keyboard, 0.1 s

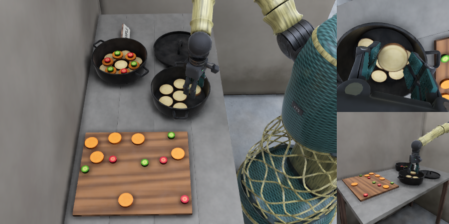R 104 1062 995, -4 100 2, -51 0 -86, 60. Base. Camera 1993, 0 78 63, 100 0 0

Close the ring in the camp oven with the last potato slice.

> d2 f4 w2 x1
